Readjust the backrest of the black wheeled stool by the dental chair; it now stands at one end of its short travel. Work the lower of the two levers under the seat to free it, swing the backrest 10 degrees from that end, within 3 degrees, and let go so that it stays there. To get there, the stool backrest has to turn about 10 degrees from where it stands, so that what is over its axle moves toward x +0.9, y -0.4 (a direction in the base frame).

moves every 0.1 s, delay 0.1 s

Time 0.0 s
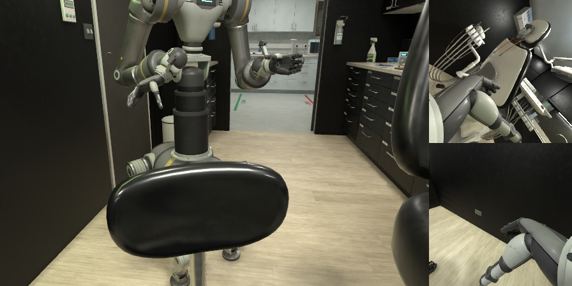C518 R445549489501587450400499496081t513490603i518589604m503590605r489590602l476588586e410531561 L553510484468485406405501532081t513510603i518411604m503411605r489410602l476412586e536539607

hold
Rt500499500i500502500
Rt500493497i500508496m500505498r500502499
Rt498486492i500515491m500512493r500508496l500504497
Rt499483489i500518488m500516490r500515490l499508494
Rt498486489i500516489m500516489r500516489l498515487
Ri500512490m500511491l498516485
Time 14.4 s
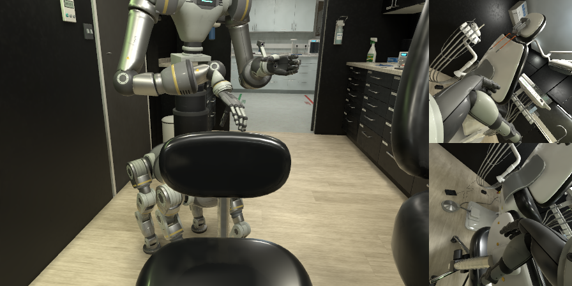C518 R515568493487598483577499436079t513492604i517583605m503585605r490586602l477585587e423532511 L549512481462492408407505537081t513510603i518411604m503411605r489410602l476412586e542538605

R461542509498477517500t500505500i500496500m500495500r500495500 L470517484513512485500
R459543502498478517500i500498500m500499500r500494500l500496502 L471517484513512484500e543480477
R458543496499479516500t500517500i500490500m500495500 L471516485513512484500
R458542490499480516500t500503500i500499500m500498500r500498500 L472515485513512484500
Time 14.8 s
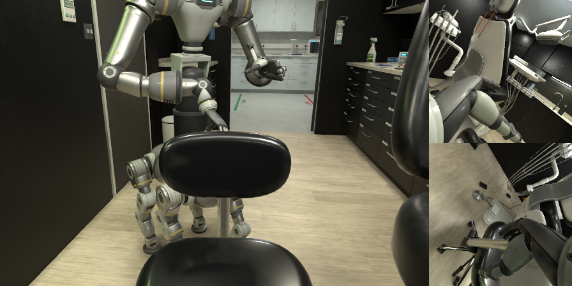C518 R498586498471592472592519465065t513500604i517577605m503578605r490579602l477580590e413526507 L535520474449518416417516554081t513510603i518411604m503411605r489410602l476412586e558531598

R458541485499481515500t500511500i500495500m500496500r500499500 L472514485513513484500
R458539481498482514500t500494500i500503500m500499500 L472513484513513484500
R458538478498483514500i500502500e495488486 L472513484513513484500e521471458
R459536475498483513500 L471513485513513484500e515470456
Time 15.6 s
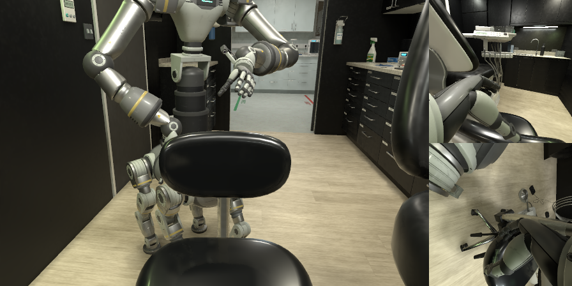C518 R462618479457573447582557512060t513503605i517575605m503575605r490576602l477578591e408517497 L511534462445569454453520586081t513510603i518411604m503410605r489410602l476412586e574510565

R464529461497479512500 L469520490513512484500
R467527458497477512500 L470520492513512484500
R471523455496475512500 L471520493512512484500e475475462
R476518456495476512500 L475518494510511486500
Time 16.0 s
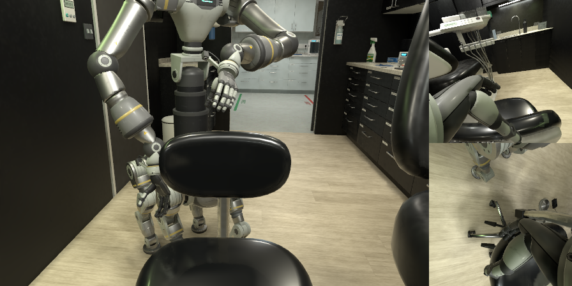C518 R447631462464563431563571532060t513503605i517575605m503575605r490576602l477578591e413518494 L498543459457588478474511596081t513510603i518411604m503410605r489410602l476412586e567499547

R481513459495477511500 L479515495509509488500e474489476
R487507467496482508500 L485511497506507490500e478498486
R493502477498488506500 L491506498504504493500e484502493
R497500488499494503500 L496502499502502496500e492502497
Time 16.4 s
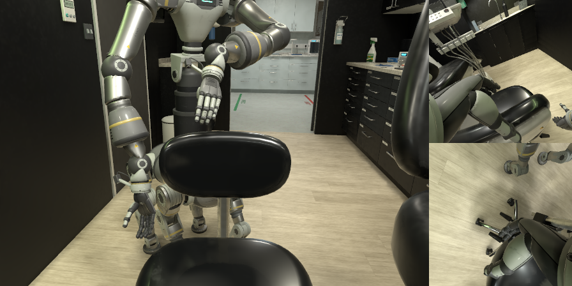C518 R440636444480554418538581544060t513503605i517575605m503575605r490576602l477578591e424521493 L490550457473596495489502599081t513510603i518411604m503410605r489410602l476412586e557494536

R499500496499498501500
hold
hold
hold
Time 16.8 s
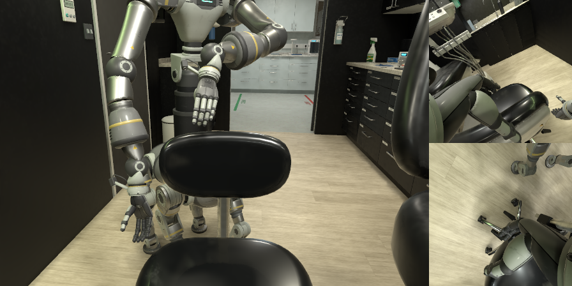C518 R439636441483552416533583545060t513503605i517575605m503575605r490576602l477578591e427522492 L489551457476597498491500600081t513510603i518411604m503410605r489410602l476412586e554495535

R499502500
R499505501e500504499 L500499499e503503498
R499509502501500501500e497507496 Le505506496
R499512501e495510495 Le508509494
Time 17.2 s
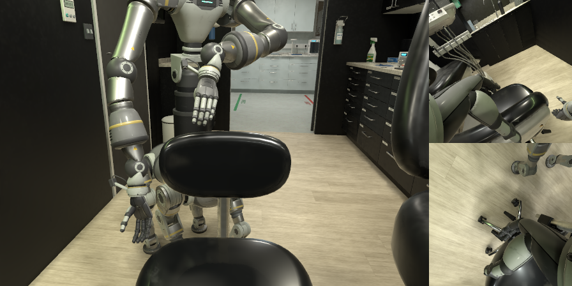C518 R438638441483552416533583545060t513503605i517575605m503575605r490576602l477578591e427522492 L489551457476597497491500600081t513510603i518411604m503410605r489410602l476412586e555495535

R500514500e494513496 Le510511492
R500516501e494516495 L500498500e511513491
R499519501e493517495 Le512515489
R499520500e493519494 L500499500e512517488
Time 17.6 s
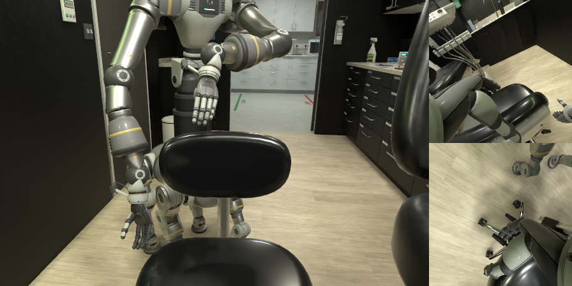C518 R438644442483553417533583546060t513503605i517575605m503575605r490576602l477578591e425528491 L489551457476597497491500600081t513510603i518411604m503410605r489410602l476412586e558500532

R500521501e493520494 Le512519486
R500520500500500500500e493520494 Le511519485
R500520499e493520494 Le510520485
R500519499e494520494 Le509520484
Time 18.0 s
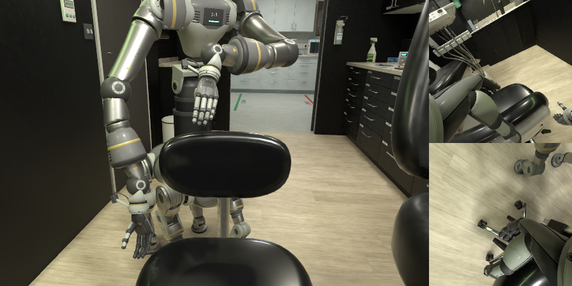C518 R438654442482553417533583546060t513503605i517575605m503575605r490576602l477578591e423537488 L489550457476597497491500600081t513510603i518411604m503410605r489410602l476412586e564508526

R501518499e495519495 L500500500e508519484
R502517499e496517496 Le507517486
R501514499e496515497 Le505515487
R500511498e496512498 L499501500e503513490
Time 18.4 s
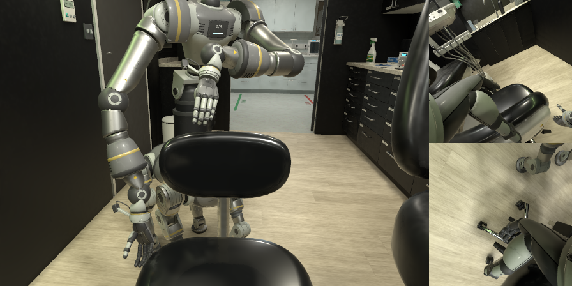C518 R438661442482553417533583546060t513503605i517575605m503575605r490576602l477578591e421545486 L489551457476597497491500600081t513510603i518411604m503410605r489410602l476412586e567516520

R501508498e498509500 Le502510492
R502505499499499499500e499507500 L500501500
R502502499e499503501
hold
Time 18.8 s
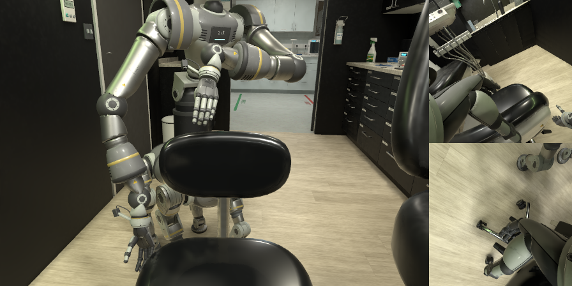C518 R439664441484552416533583545060t513503605i517575605m503575605r490576602l477578591e419549485 L489551457476597497491501600081t513510603i518411604m503410605r489410602l476412586e568521516

hold
hold
L500501500
R499504502 L500500500
R498507502e498508504 Le501506495
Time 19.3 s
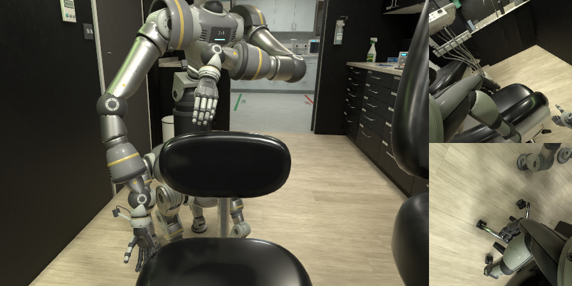C518 R439664441484552416533583545060t513503605i517575605m503575605r490576602l477578591e419549485 L489551457476597497491500600081t513510603i518411604m503410605r489410602l476412586e568521516

R499508502e496510503 L500501500e502510492
R500506499e496508502 Le502509493
R502500496e499503502
Re500501502
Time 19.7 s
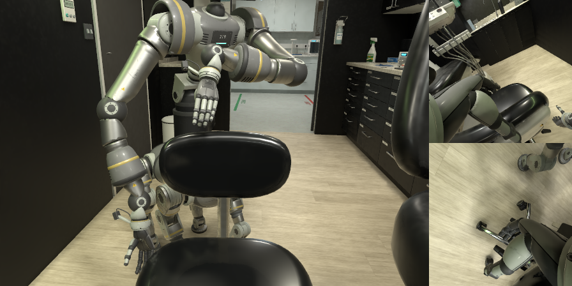C518 R439667441484553417533583546060t513503605i517575605m503575605r490576602l477578591e418552487 L489551457476597498491500600081t513510603i518411604m503410605r489410602l476412586e569524514

hold
hold
hold
R500501500 L500499501
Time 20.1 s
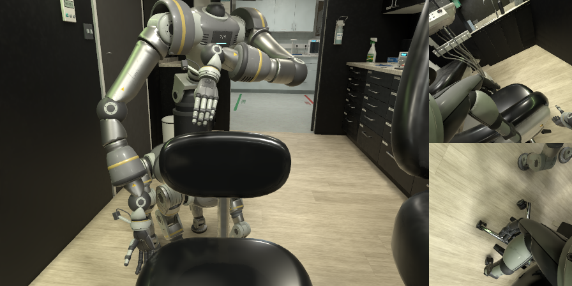C518 R439667441484552416533583546060t513503605i517575605m503575605r490576602l477578591e418552487 L489551457476597498491500600081t513510603i518411604m503410605r489410602l476412586e569524514

R499504501
R499505501e499505501 L500501500e501505496
R500503500e497504501 Le501506495
L500501499
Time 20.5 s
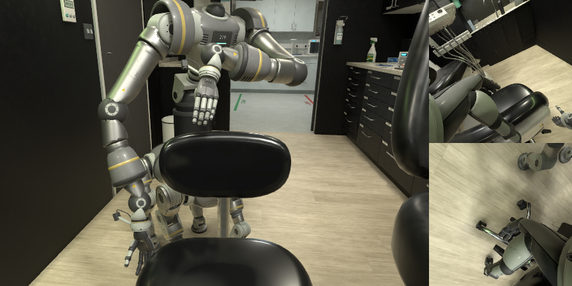C518 R439668441484552416533583545060t513503605i517575605m503575605r490576602l477578591e419554488 L489551457476597497491500600081t513510603i518411604m503410605r489410602l476412586e569524513

hold
R500499500
hold
hold
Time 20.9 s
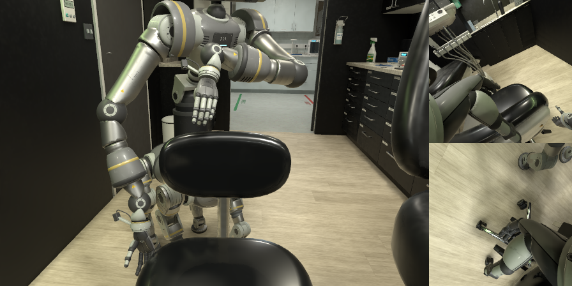C518 R439668441484552416533583545060t513503605i517575605m503575605r490576602l477578591e418554488 L488551457476597497491501600081t513510603i518411604m503410605r489410602l476412586e569525513

Lt500501500i500498500
Lt500507497i500492496m500495498r500498499
Lt500514493i500488493m500490494r500492496l499496497
Lt499517489i500483489m500482488r500486492l499491493
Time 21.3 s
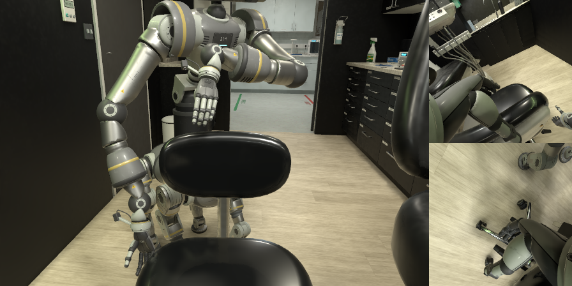C518 R439668441484552416533583545060t513503605i517575605m503575605r490576602l477578591e418554487 L489551457476597497491500600081t513513602i518408603m503408604r489409602l476412586e569525513

Lt500515488i500484488m500487490r500485490l498485486
Lt499508492m500491493
Lt500504495i500493493m500494495r500494495l499491491
Li500497496r500495495
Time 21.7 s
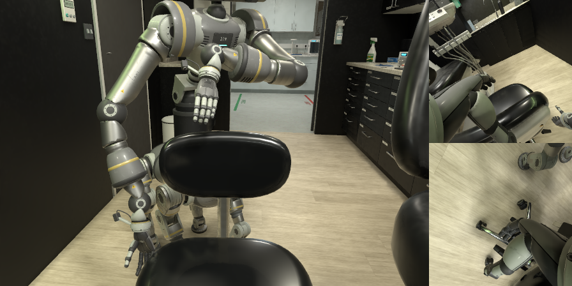C518 R439668441484552416533583545060t513503605i517575605m503575605r490576602l477578591e418554487 L489551457476597497491500600081t512530590i518392592m503393593r489393592l475400576e569525513

Lt501501499l499497497
Rt504502500i501504499m500501500 Ll499497496
Rt522513500i503518496m500512501r499504500 Ll499497496
Rt541536491i507533487m500532496r497518498l496507497
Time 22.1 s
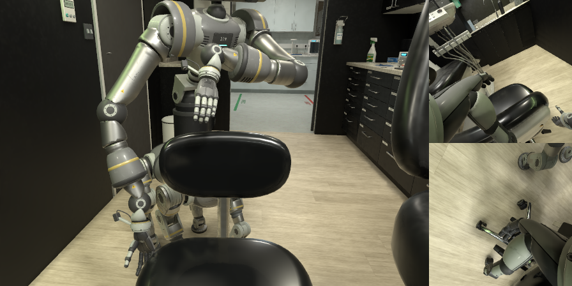C518 R439668441484552416533583545060t515504605i518577605m503576605r490576602l477578591e418554487 L489551457476597497491500600081t513531589i518390590m503389591r489389588l475397572e569525513

Rt541558475i509539478m501543487r495531491l490515491
Rt525557470i508527481m501540481r493538482l486523482
Rt507539475i505516484m501526482r494529481l486520481
Rt499519486m501513487r496518484l490513485
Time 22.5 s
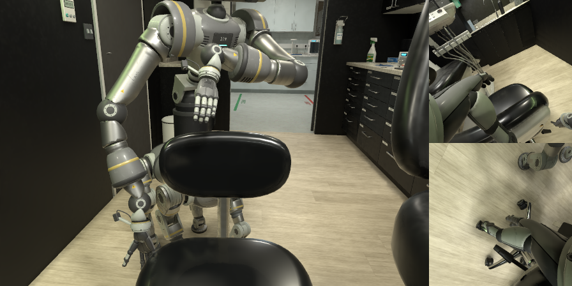C518 R439668441484552416533583545048t562560581i527618585m504623592r484613591l467594581e418554488 L489551457476597497491500600081t513531589i518390589m503389591r489389587l475396571e569525513

Rt497508495i501504495
Ri500499501r500500499 Ll500500501
R505503502500501500500i499495506m500499500r500495505l499500500 L500503500t500497503i500504503m500504503r500504503l501504505
R513507505i499492509m500497503r501492508l500497503 L499507500t500493506i500507506m500507506r500507506
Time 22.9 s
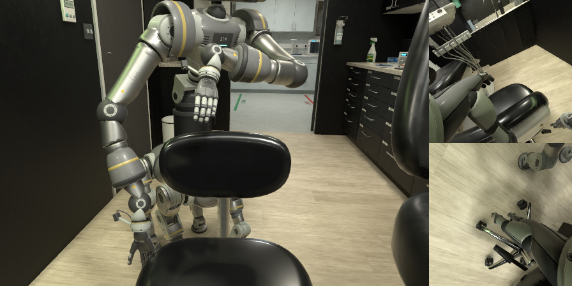C518 R439668441484552416533583545040t559573573i528621580m505629586r481622581l460602572e418554488 L489551457476597497491500600081t513531589i518390589m503389591r489389588l475396571e569525513

R523511509499501500500i499491509m500494506r501491509l501495505 L498513499t500490508i500510508m500510508r500510508l501504504
R531514512499502501500i499490509m500494505r501490509l502494506 L497519499t500494506i500501501m500501500r500504504l501501501
R536517514i499489508m500495504r501494506l502493506 L495523499500499500500t500485507i500507503m500503500r500503502l501502502
R537517513500502501500i499495504m500496503r501493505 L495525499t500504497i500502502m500502502r500501501l500503502
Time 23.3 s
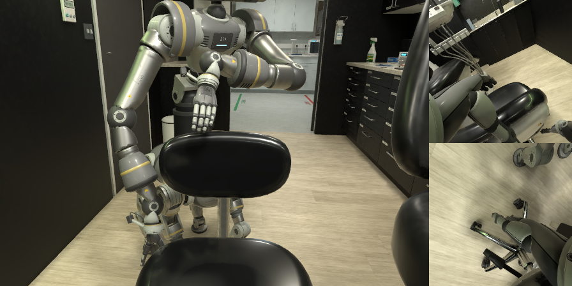C518 R450673445481552416534583544029t558573573i527610591m505620596r482611591l461596578e425559490 L487558457476597498491500600081t513522597i518397595m503396596r489397595l476400576e568528514

R537517513500502500500i499496503m500495502r501494504 L494524499t500503498i500503503r500505503l500504504e495509503
R538516510499502500500i499500500m500499500r500499500 L494522500t500503499i500501502m500503503r500505503l500504504
R536516510499502501500t499501500i500497502m500504496r500497502l500498501 L495519500t500494503i500505503m500505503r500505503l500504504
R532516512500502501500i499494503m500494503r501492504l501496503 L496515500t500491505i500506504m500506503r500504503l500505504
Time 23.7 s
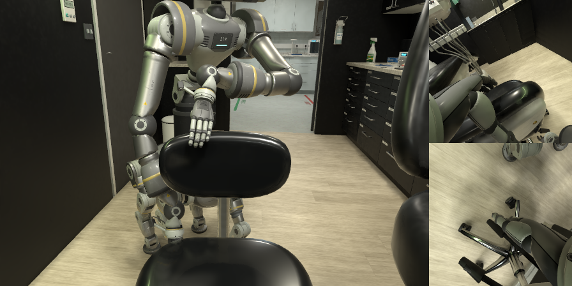C518 R466680450479551416534584542024t558573573i526605595m505614599r483607595l462592581e440567495 L485567456476597497490500600081t513522597i518401598m503399599r489402597l476404580e566532515

R522512510500502500500i499491505m500489506r501488506l502494504 L498509500t500497502i500506504m500505503r500504503
R510505505i499492504m500489506r501490505l502494504 L499504500t500499501m500504503l500503502
Rt500499500i501504498m500501499r499505497l500500499e503499495 Li500503501m500503502r500502501
R500500501r499509496l499502498 Lt500497501i500503501m500504502r500503501l500502501
